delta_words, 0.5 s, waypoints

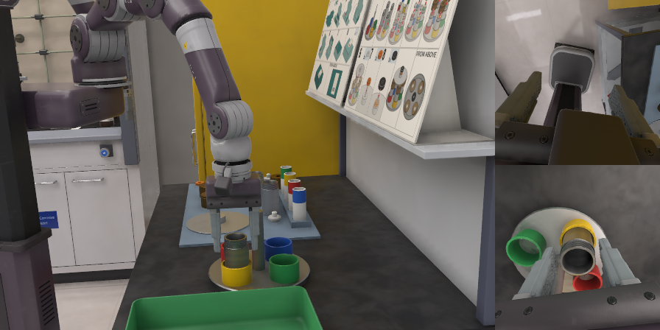R -36 354 888, 0 100 0, -100 0 -4, 56. L -429 211 1627, 0 100 0, 96 0 -29, 94. Base. Camera 442, -1 23 97, 100 4 0

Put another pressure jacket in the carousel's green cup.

R right 2 up 105 away 7 tipaway 0 L right 0 tipaway 0 B500500500
